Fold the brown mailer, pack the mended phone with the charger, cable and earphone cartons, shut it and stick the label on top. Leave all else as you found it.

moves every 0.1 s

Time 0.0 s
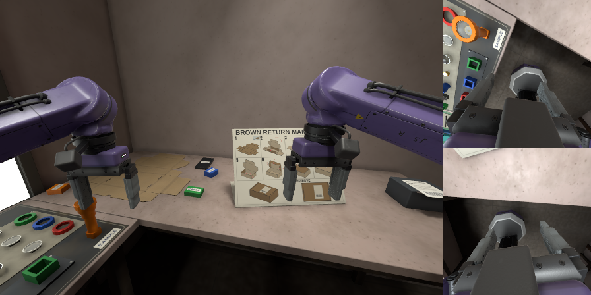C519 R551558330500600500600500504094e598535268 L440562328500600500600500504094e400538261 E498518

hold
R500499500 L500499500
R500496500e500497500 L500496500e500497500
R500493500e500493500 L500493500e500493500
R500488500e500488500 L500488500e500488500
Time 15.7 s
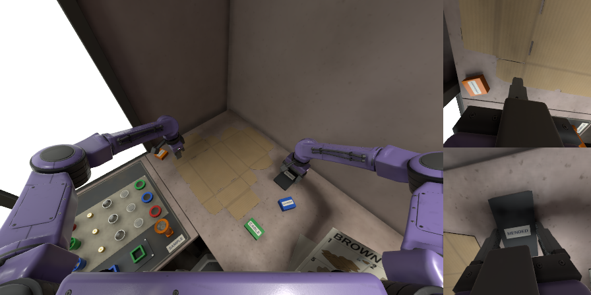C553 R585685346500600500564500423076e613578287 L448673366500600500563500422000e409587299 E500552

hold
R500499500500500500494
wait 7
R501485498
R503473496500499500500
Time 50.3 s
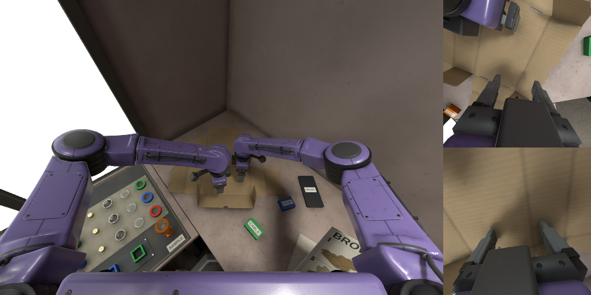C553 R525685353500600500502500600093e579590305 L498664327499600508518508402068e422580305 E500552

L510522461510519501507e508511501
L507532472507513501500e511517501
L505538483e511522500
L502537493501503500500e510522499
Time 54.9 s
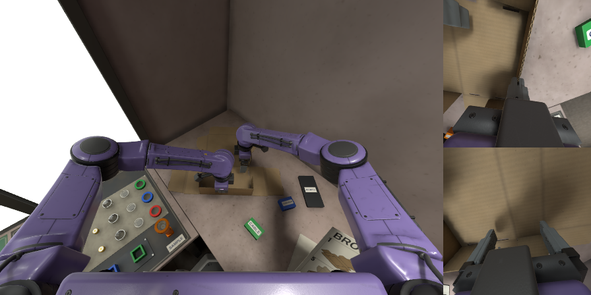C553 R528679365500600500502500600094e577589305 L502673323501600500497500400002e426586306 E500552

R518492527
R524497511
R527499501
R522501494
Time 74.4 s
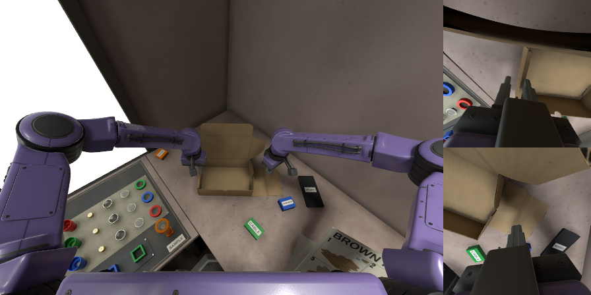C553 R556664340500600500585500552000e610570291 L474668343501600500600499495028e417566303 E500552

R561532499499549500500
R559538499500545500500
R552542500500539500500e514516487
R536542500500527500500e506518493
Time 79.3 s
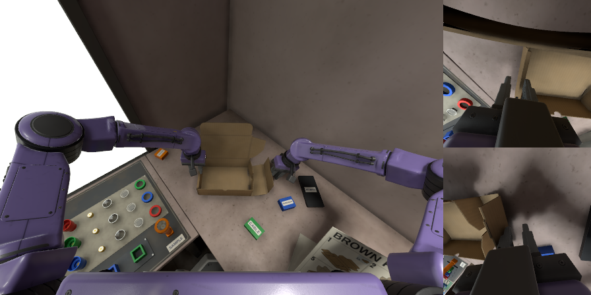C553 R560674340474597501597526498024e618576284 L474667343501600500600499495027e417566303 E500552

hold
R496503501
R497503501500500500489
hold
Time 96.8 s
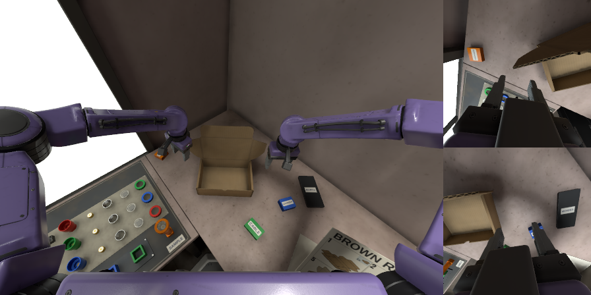C553 R560647337500600501600500498061e603543286 L456647353488599506575513435050e408558297 E500552

R576497484499500500513e552509456 L448496537497548514508e490513498
R576505483e548516456 L447501536496548515500e492516499
R576512483500500499512e543520457 L447506536496548515507
R573521484e537525462 L448512537494547516500
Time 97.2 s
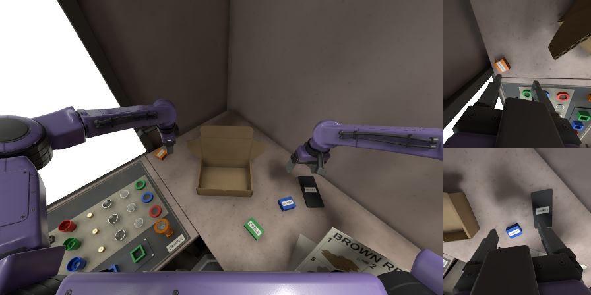C553 R583648332499600501600501498086e618547273 L440647365477597511530518406065e405563297 E500552

R568528485499499499507e530526468 L450518537493547516506
R557534487e522527478 L453526534492547517500
R546537489 L457533530491546517500
R532537492 L467537523491541516500
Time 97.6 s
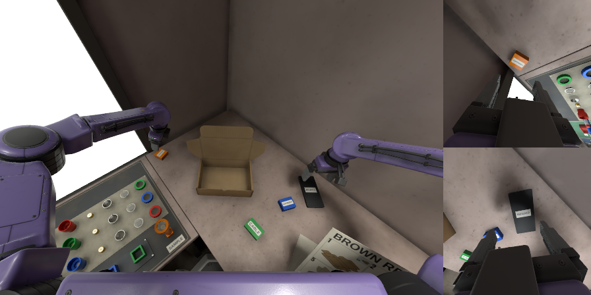C553 R601658328500600500600500499093e627555264 L425655375468593516479510403071e405570298 E500552

R520534495 L477537516491535514500
R511524497 L488528509494524510500
hold
R502505499
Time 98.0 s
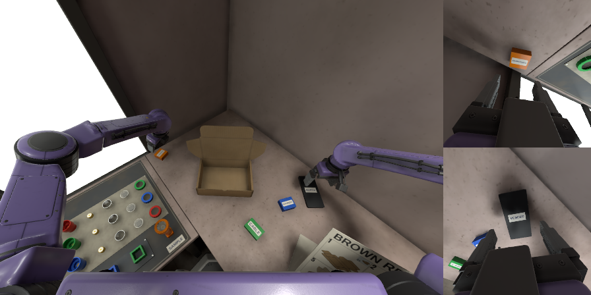C553 R605665327500600499600500499093e627559265 L421663378462591519454500411071e409576299 E500552

hold
hold
hold
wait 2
L500500499
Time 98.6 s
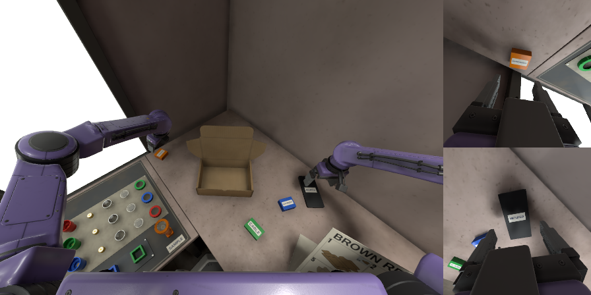C553 R605666327500600500600500499093e627559265 L421664378462591519454500411071e409576300 E500552

R500499499 L500499498
hold
hold
R500500499
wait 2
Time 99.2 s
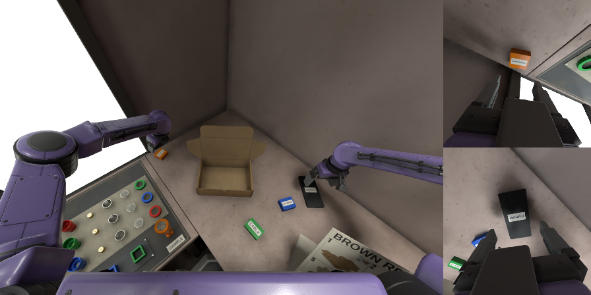C553 R605666327500600500600500499093e627559265 L421663378462591520454500411071e408576300 E500552

R500515500 L500515500500501500500
R499530500 L500531501e508520503
R499544500 L500545501e513528504
R499548501 L500549502500501500500e516530504
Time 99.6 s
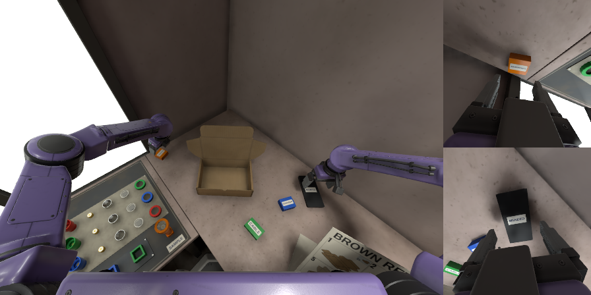C553 R605670327500600500600500499093e626561269 L421668378462591520453500412071e410580301 E500552

R499543501 L500543501e515527503
R499534500 L500534500
R500521499 L500521499
hold
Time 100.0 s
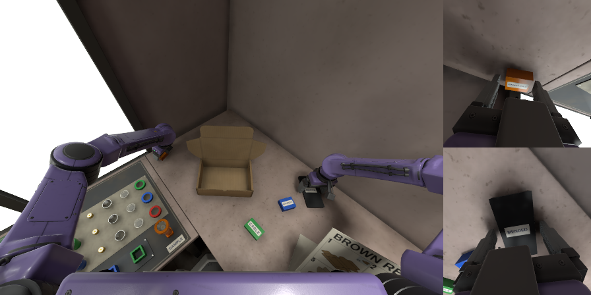C553 R604684327500600499600500499093e623566275 L421682378463591520452499412071e415588301 E500552

R500504500
hold
hold
R500500500500500500497 L500500500500500500497
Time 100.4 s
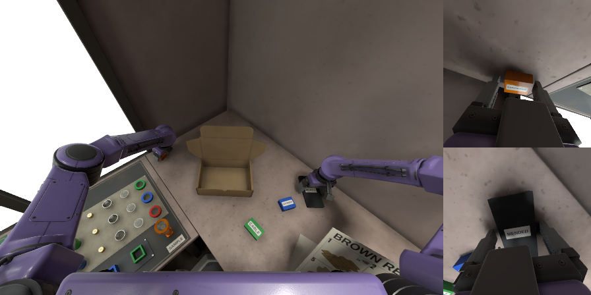C553 R604686327500600500600500499093e623567276 L421683378463591520452500412071e415589301 E500552

hold
R500500499500500500497 L500500500500500500497
L500500500500500500497
R500500500500500500497 L500500500500500500497
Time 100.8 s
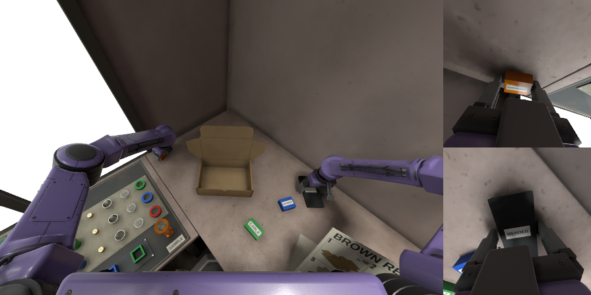C553 R604686327500600500600500499087e623567276 L421683378463591520452500412065e415589301 E500552

L500500500500500500497
R500500500500500500497 L500500500500500500497
L500500500500500500497
R500500500500500500497 L500500500500500500497
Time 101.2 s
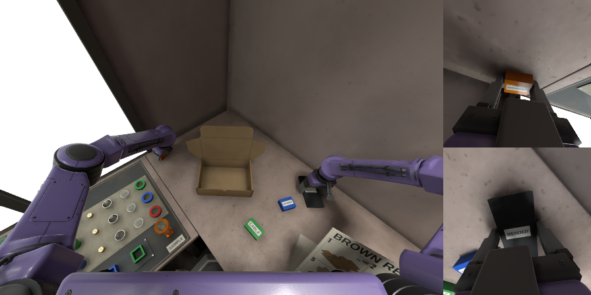C553 R604686327500600500600500499081e622567276 L421683378463591520452500412059e415589301 E500552

L500500500500500500497
R500499500500500500497 L500500500500500500497
L500500500500500500497
R500500500500500500497 L500500500500500500497
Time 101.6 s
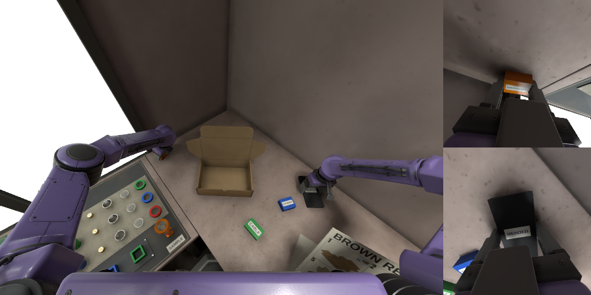C553 R604686327500600500600500499075e622566276 L421684378463591520452500412053e415589301 E500552

L500500500500500500497
R500500500500500500497
L500500500500500500497
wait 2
R500487500e506495490 L500494500
R498472500500499500500 L500488500500500500497
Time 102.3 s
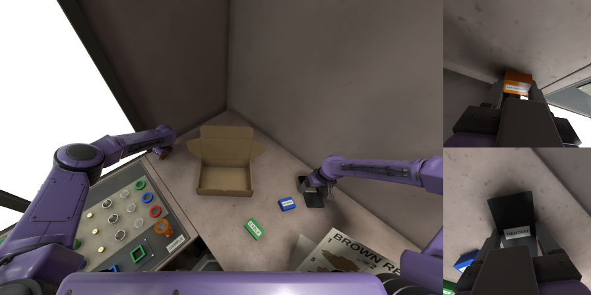C553 R605685327500600499600500499074e623566275 L421683378463591520452500412051e415589301 E500552

R487456499500492500500 L500479500
R472448498500484500500 L500473498
R451453498500475500500e496477497 L501469493500497499500
R434463499500469500500e486480513 L504468487500494498500
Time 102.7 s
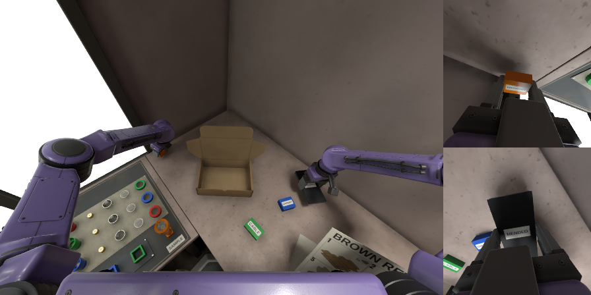C553 R595670327500600500599500516074e624560271 L421675377463591520453500412051e412583301 E500552

R423474501499466500500e476483527 L510473478500491498500e482478494
R418480502499465500500e468486536 L514479469500489498500e483480493
R416484503499464500500e462489540 L517485462499487498500e485483493
R414486505500464501500e457492541 L519488458499486499500
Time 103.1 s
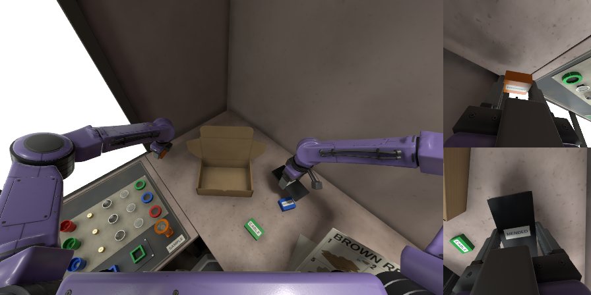C553 R570663328501600499585499552074e616555280 L426668368463592515464501407051e407577299 E500552

R414487507500464501500e452495541 L520490457499486499500
R414488510500464501500e450499539 L520491458499486500500
R414489512500464501500e447503537 L520491461499487500500
R414490513500464501500e445507534 L519491463499487501500
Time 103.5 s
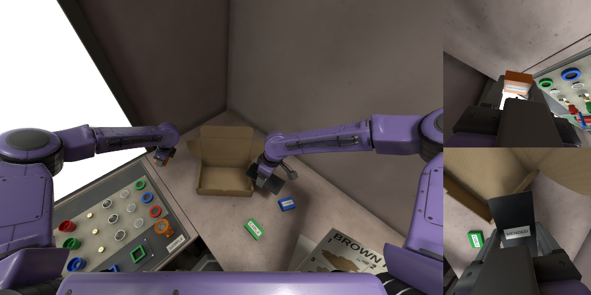C553 R544660331502600499559500581074e600553293 L432665355461592510478501402051e404572297 E500552

R415491515500465501500e443512531 L518491466499488501500
R417493516500466502500e443515527 L516491469499489501500
R424497517500469502500e447519522 L515492472499491501500
R433502516501472502500e451522518 L513493476499492502500
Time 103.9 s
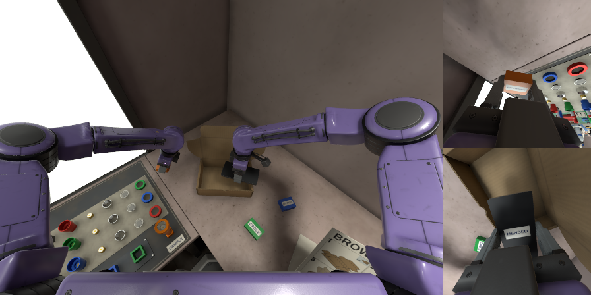C553 R519658336501600499526501597074e583557302 L437662346460591505489500401051e405568297 E500552

R447509514501476501500 L512494479499493502500
R461515511501480501500 L510494483500494502500
R477513507501487501500 L507496488500496501500
R489509504
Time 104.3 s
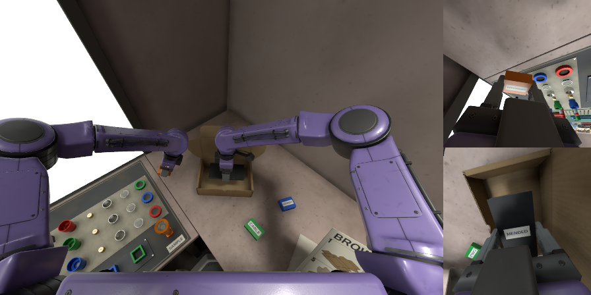C553 R507662339501600500505500600074e571564306 L440661341458591502495500400051e406565297 E500552

hold
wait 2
R500499500
R500501500
R500510500
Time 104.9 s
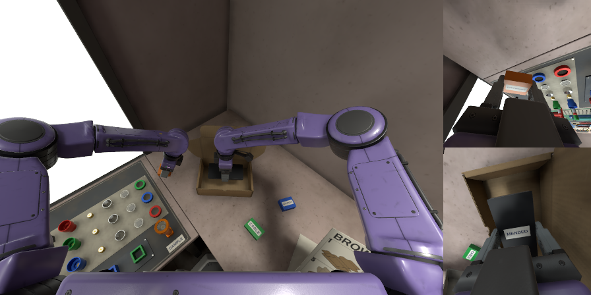C553 R506663339500600500504500600074e570565306 L440661340458591502496500400051e406565298 E500552

R500522500
R500534499
R501542500e492529503
R500543499
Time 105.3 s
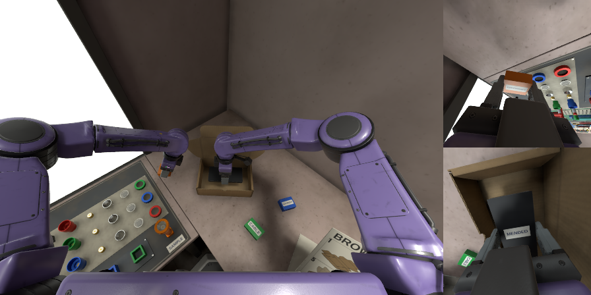C553 R506670339500600500504500600074e568571307 L440660340458591502496500400051e406565298 E500552

R500540499
R500532499
R500524499
R501514500
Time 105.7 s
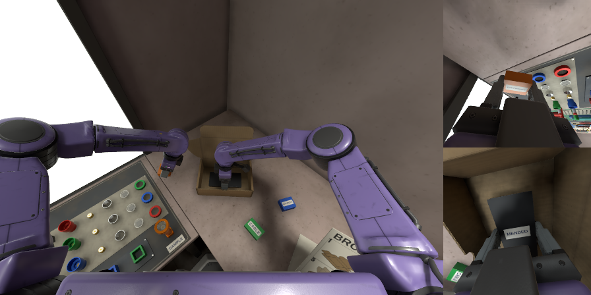C553 R506683339500600500504500600074e565578307 L440661340458591502496500400051e406565298 E500552

R501508500500500500514
R500503500
hold
hold
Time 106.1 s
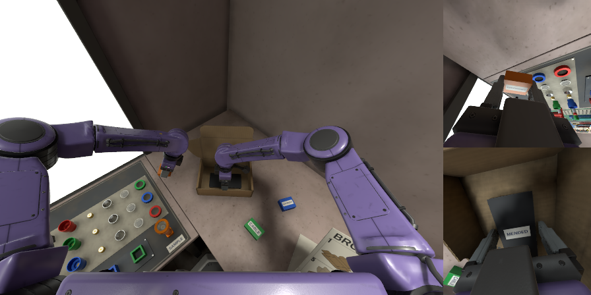C553 R506685339500600500504500600088e565580307 L440661340458591502496500400051e406565298 E500552

hold
hold
R500485500 L506500499
R500468500e510479500 L513500499
R500445500e515465499 L522499498500500499500
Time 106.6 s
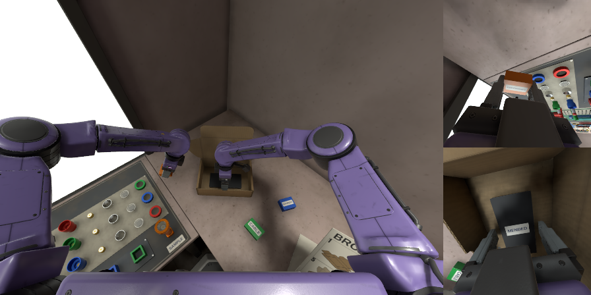C553 R506680339500600500504500600088e566578307 L443661340458591502495500400051e408566298 E500552

R503429499e521455496 L529499497
R513422494500497500500e529449492 L536499496
R527422489500495500497e541449486 L541498496500500499500
R546436480500493500500e556455479 L545498497
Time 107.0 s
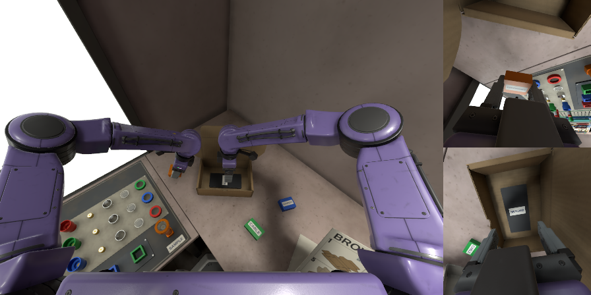C553 R511656338500600501501499600085e575563305 L454660339459591502496500400051e415565301 E500552

R563451473499491500497e568465471 L548497497500500499500
R576469467499491500500e575476464 L549497497
R582482464499491499497e578488457 L549497498
R584494462499491499500 L547498498
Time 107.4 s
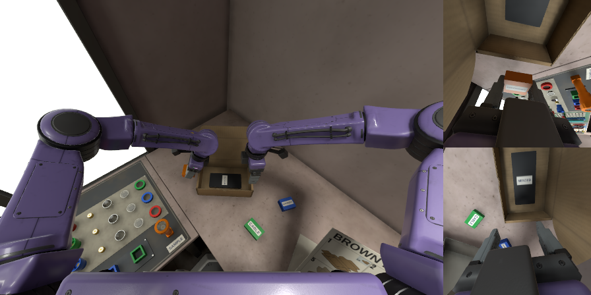C553 R533646328500600501492499600079e597553295 L468660339459591502496500400051e425566305 E500552

R584504462499490499497 L543499498
R582514462499490500500e570519439 L539500499500500500500
R579522463499491500497e563529436 L536500499
R569532467499492500500e550534442 L533501500500500501500
